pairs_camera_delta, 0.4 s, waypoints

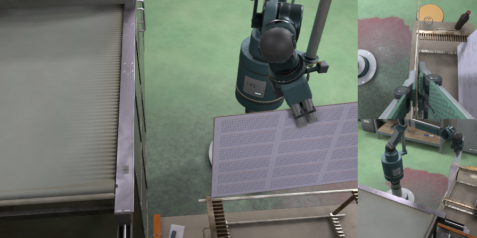R 369 -3 1152, 45 57 69, 12 73 -68, 1. Camera 2192, -1 -70 -71

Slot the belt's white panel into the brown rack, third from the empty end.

position x=+6 y=+10 z=-3 rotation rx=-0.8 ry=+1.9 rz=+0.9 grip=-1
